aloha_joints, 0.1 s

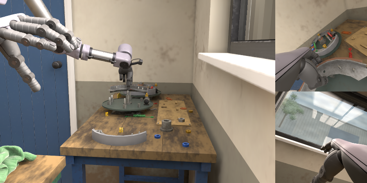R joints -37 8 140 6 -20 19, 381 -256 310, 70 26 -67, 71 -17 68, 96, tips 15 -12 123, 26 105 124, 5 106 125, -16 106 122, -40 102 103. L joints 6 40 66 4 -74 89, 375 697 105, -1 -1 -100, 8 -100 1, 34, tips 15 -22 124, 23 -71 126, 5 -70 125, -12 -43 56, -28 -40 51. Torso joints 618. Base. Camera 577 -676 346, -11 98 -19, 99 11 0
[0.099, 0.700, 1.149, 0.064, -1.286, 1.547, 0.35, 0.015, -0.022, 0.124, 0.023, -0.071, 0.126, 0.005, -0.070, 0.125, -0.012, -0.043, 0.056, -0.028, -0.040, 0.051, -0.649, 0.143, 2.450, 0.102, -0.346, 0.328, 1.00, 0.015, -0.012, 0.123, 0.026, 0.105, 0.124, 0.005, 0.106, 0.125, -0.016, 0.106, 0.122, -0.040, 0.102, 0.103, 0.618, 0.000, 0.000, 0.000]

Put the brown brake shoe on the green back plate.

[0.102, 0.691, 1.133, 0.044, -1.260, 1.549, 0.19, 0.018, -0.056, 0.112, 0.021, -0.052, 0.120, 0.005, -0.054, 0.119, -0.012, -0.042, 0.056, -0.028, -0.040, 0.051, -0.647, 0.142, 2.449, 0.105, -0.347, 0.323, 1.00, 0.015, -0.012, 0.123, 0.026, 0.105, 0.124, 0.005, 0.106, 0.125, -0.016, 0.106, 0.122, -0.040, 0.102, 0.103, 0.618, 0.000, 0.000, 0.000]
